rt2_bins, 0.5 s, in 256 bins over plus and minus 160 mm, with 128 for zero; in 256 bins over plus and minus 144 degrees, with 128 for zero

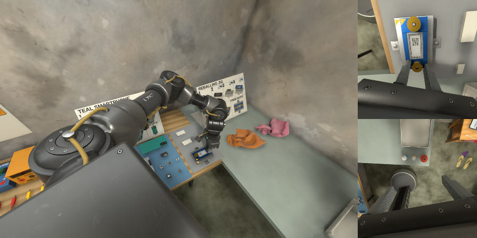R 460 -387 447, 0 0 -100, 0 -100 0, 110. L 543 262 46, 0 0 -100, 54 84 0, 31. Base. Head 46 44. Camera 107 59 717, 50 52 -70, 72 -70 0

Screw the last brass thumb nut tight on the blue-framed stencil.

0 128 128 128 128 128 128 0 127 128 128 128 128 185 184 128 128 128 128 128
